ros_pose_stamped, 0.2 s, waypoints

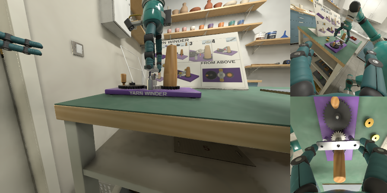R 475 -7 82, 0 -1 -100, 98 -18 0, 106, tips 0 -62 146, 12 61 148, -12 60 147. L 407 315 156, 33 -94 -7, -88 -33 33, 126, tips 0 75 145, 12 -74 147, -12 -74 147. Base. Camera 182 4 44, 98 4 -18, 4 -100 0
right_pose: {position: {x: 0.4747, y: -0.0070, z: 0.0822}, orientation: {x: 0.769, y: 0.639, z: -0.003, w: 0.005}}
right_gripper: {position: 0.1056}
right_thumb: {thumb_x: 0.0000, thumb_y: -0.0622, thumb_z: 0.1462}
right_index: {index_x: 0.0115, index_y: 0.0609, index_z: 0.1477}
right_middle: {middle_x: -0.0115, middle_y: 0.0602, middle_z: 0.1470}
left_pose: {position: {x: 0.4071, y: 0.3149, z: 0.1561}, orientation: {x: 0.659, y: -0.317, z: 0.482, w: 0.483}}
left_gripper: {position: 0.1261}
left_thumb: {thumb_x: 0.0000, thumb_y: 0.0751, thumb_z: 0.1454}
left_index: {index_x: 0.0115, index_y: -0.0741, index_z: 0.1465}
left_middle: {middle_x: -0.0115, middle_y: -0.0741, middle_z: 0.1465}
base: {forward: 0.0000, left: 0.0000, turn_left: 0.000}

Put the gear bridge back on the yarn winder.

right_pose: {position: {x: 0.4747, y: -0.0070, z: 0.0742}, orientation: {x: 0.773, y: 0.635, z: -0.003, w: 0.004}}
right_gripper: {position: 0.0906}
right_thumb: {thumb_x: 0.0000, thumb_y: -0.0531, thumb_z: 0.1475}
right_index: {index_x: 0.0115, index_y: 0.0548, index_z: 0.1487}
right_middle: {middle_x: -0.0115, middle_y: 0.0516, middle_z: 0.1480}
left_pose: {position: {x: 0.4070, y: 0.3149, z: 0.1562}, orientation: {x: 0.659, y: -0.317, z: 0.482, w: 0.483}}
base: {forward: -0.0006, left: 0.0000, turn_left: 0.000}
